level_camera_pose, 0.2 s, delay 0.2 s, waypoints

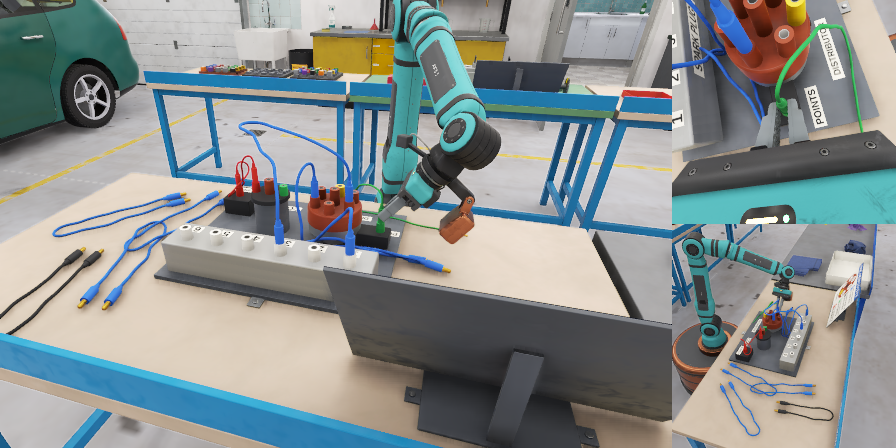R 105 405 746, -61 76 21, 33 0 95, 11. Base. Camera 485, 0 50 87, 100 0 0
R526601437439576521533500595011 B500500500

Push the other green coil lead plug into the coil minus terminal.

R527601436439576521533500594019
